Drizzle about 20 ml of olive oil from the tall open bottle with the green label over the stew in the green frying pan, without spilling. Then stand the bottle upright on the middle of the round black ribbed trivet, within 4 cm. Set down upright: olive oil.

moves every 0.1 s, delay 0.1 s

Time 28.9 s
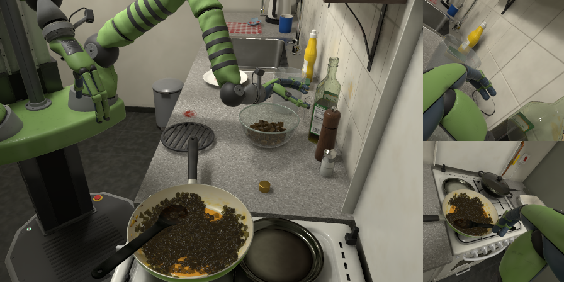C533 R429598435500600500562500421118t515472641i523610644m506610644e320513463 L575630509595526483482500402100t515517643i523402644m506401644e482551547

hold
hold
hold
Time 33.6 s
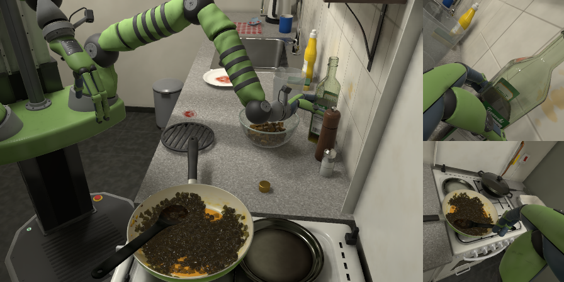C533 R429598435500600500562500421118t515472641i523610644m506610644e320513463 L593639498595527483483500402066t514498647i522419643m506416644e489567537

L497472500500500499500t503473502
L494459499
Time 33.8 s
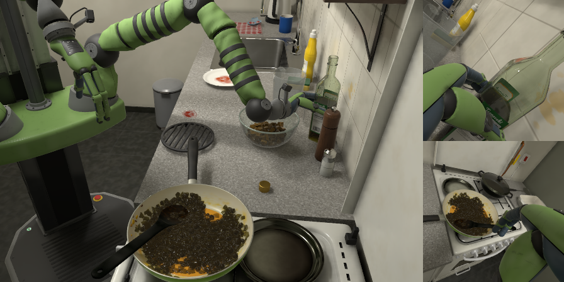C533 R429598435500600500562500421118t515472641i523610644m506610644e320513463 L593635498595526483483500402066t513498647i522419643m506416644e488564538

L492451499e489475510
L491447499
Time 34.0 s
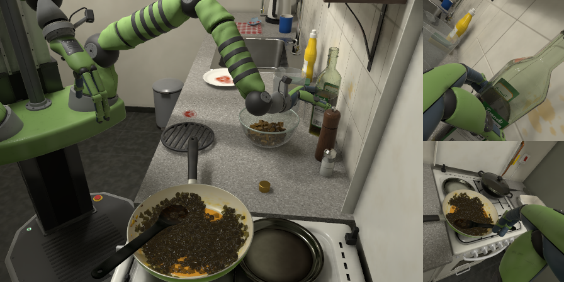C533 R429598435500600500562500421118t515472641i523610644m506610644e320513463 L592627498595526483483500402066t513498647i522419643m506416644e486560540

L491449500
L493459500t504474502m499513497
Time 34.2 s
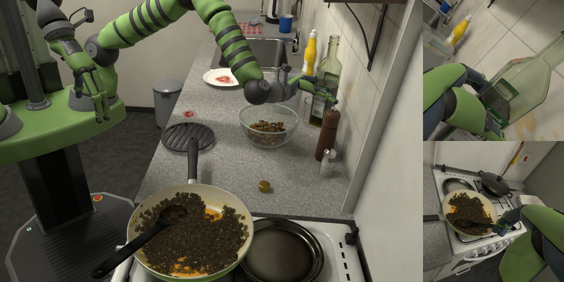C533 R429598435500600500562500421118t515472641i523610644m506610644e320513463 L591620498595526483483500402066t513498647i522419643m506416644e485557541

L494472500
L496485500
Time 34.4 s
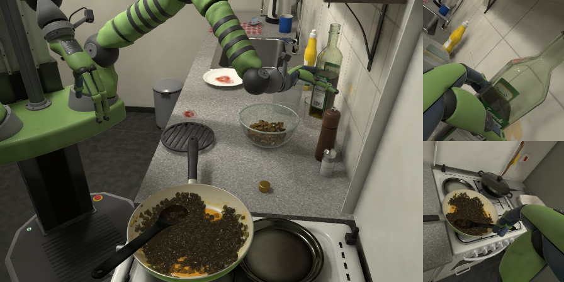C533 R429598435500600500562500421118t515472641i523610644m506610644e320513463 L590613498595526483483500402066t514499647i522419643m505416644e481551543

hold
hold
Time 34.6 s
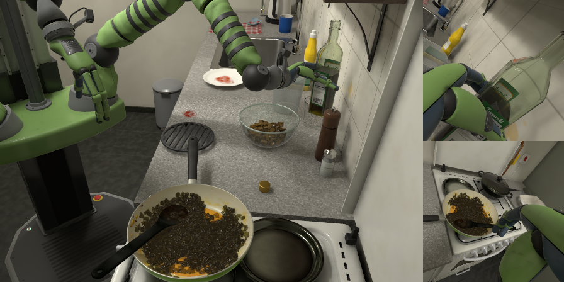C533 R429598435500600500562500421118t515472641i523610644m506610644e320513463 L590612498595526483483500402066t514499647i522419643m505416644e481551543

hold
L495497498502500500500
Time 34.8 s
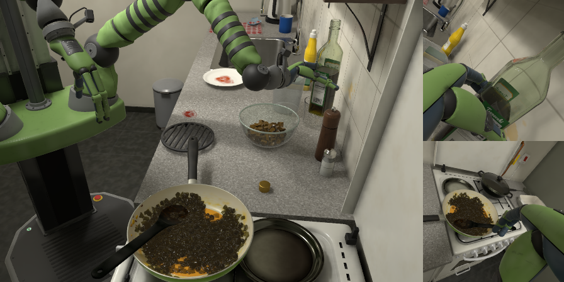C533 R429598435500600500562500421118t515472641i523610644m506610644e320513463 L590612498595526483483500402066t514499647i522419643m505416644e481551543

L491496494504502500500
L483496488508504499500
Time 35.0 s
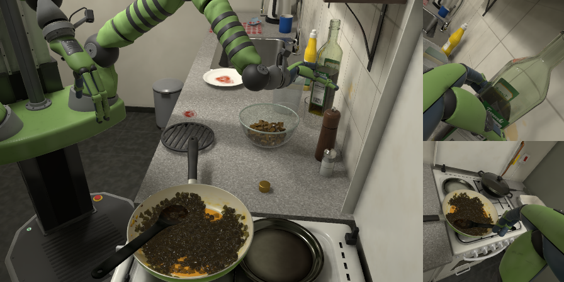C533 R429598435500600500562500421118t515472641i523610644m506610644e320513463 L589612497595526483482502402066t514499647i522419643m505416644e481550543

L476495482511506499500
L468496475515508499500
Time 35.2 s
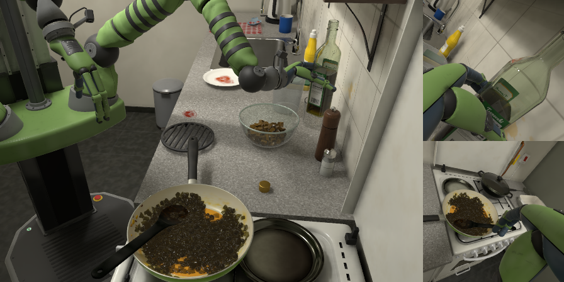C533 R429598435500600500562500421118t515472641i523610644m506610644e320513463 L585611494595526481479508403066t514499647i522419643m505416644e480549542

L463496471518510498500
L460496468519511498500
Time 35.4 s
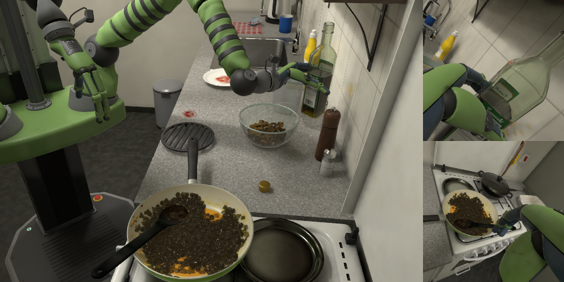C533 R429598435500600500562500421118t515472641i523610644m506610644e320513463 L579611489594527479473518405066t515499647i522419643m505416644e478548540

L459496468519511498500t503475502
L459495468519511498500
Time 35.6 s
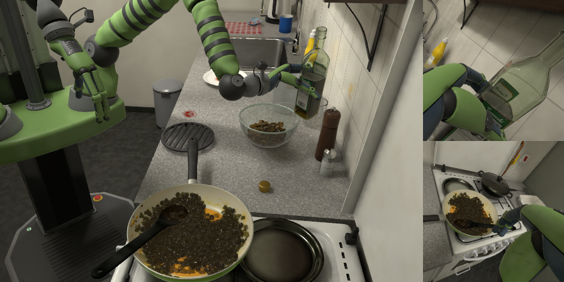C533 R429598435500600500562500421118t515472641i523610644m506610644e320513463 L572611482593529475467529410066t515499647i522419643m505416644e476546538

L460495468519511497500
L460495469519511497500
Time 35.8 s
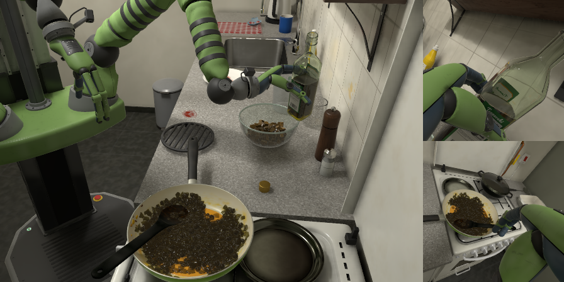C533 R429598435500600500562500421118t515472641i523610644m506610644e320513463 L566611478591530473463537415067t515500646i522419643m505417644e475545536

L460496468519511498500e492496488
L462498468520511498500
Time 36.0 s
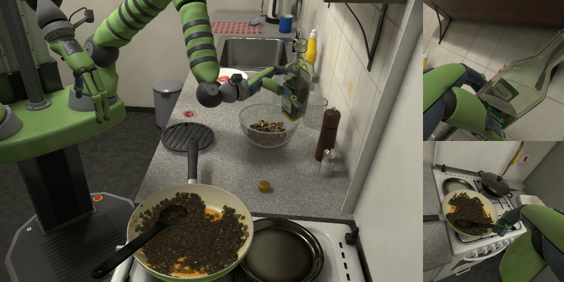C533 R429598435500600500562500421118t515472641i523610644m506610644e320513463 L558610471590532470457550425067t515500646i522419643m505417644e472543533

L465500468519511498500
L469504469519512498500
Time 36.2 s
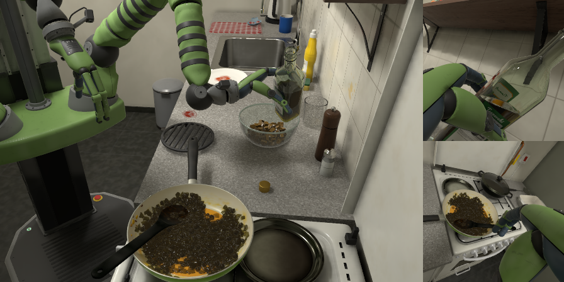C533 R429598435500600500562500421118t515472641i523610644m506610644e320513463 L551611465588535468453559435067t515500646i522419643m505417644e471543531

L473508469519512498500
L478512471519512499500t501474502i500520497m500511498
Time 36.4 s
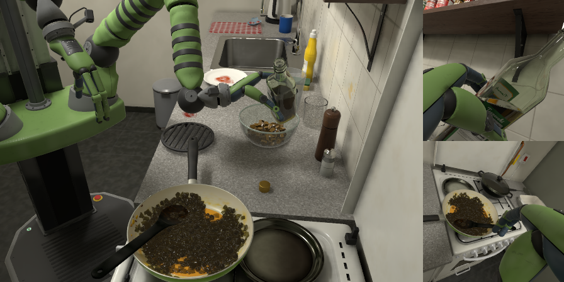C533 R429598435500600500562500421118t515472641i523610644m506610644e320513463 L546612459586538466449567446067t516500646i522419643m505417644e470543529

L481514470518513499500
L482515470518513499500
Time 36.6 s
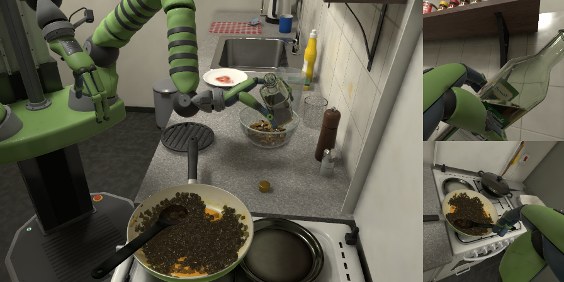C533 R429598435500600500562500421118t515472641i523610644m506610644e320513463 L543616453584541464446573458068t515501646i522420643m505417644e469543526

L482516471518513499500
L482516471518513499500t500474503
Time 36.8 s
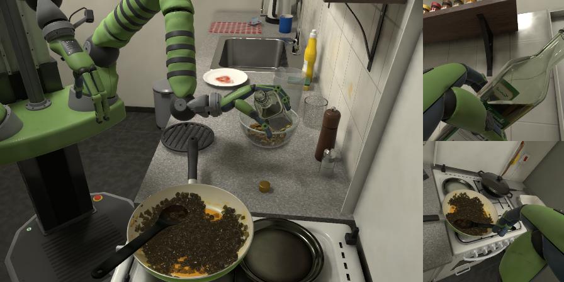C533 R429598435500600500562500421118t515472641i523610644m506610644e320513463 L540619448581545462443577470068t515502646i522420644m505417644e468544523

L482516470518513499500
L482515470518513499500
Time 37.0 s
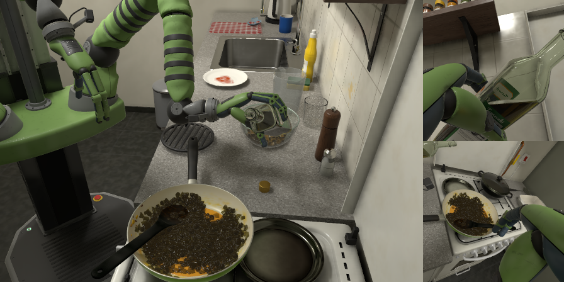C533 R429598435500600500562500421118t515472641i523610644m506610644e320513463 L537623442578549461442580484068t515501646i522420644m505417644e468545521

L482514470518513499500
L482515471518512498500
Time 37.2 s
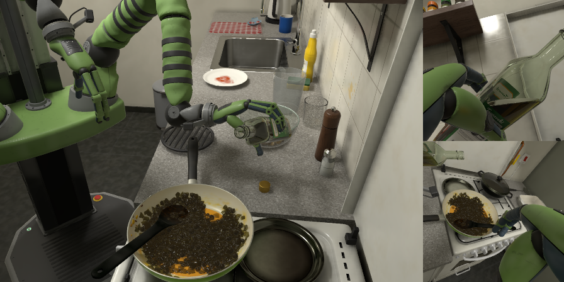C533 R429598435500600500562500421118t515472641i523610644m506610644e320513463 L534626436575553460442581497068t515501646i522420644m505417644e467545519

L483514473517512498500
L485513476516510498500
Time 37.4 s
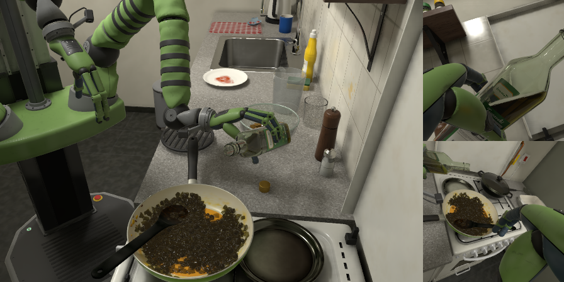C533 R429598435500600500562500421118t515472641i523610644m506610644e320513463 L531630431573556461443582510068t515501646i522420644m505417644e466546516

L488510481514508497500
L490509486512505496500
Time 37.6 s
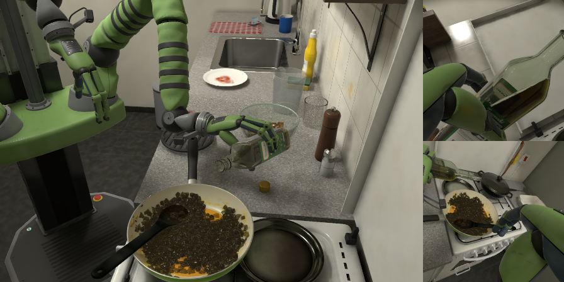C533 R429598435500600500562500421118t515472641i523610644m506610644e320513463 L529632428572558462444581519068t515501646i522420644m505417644e466547515

L493507492509503495500
L494505495507501495500
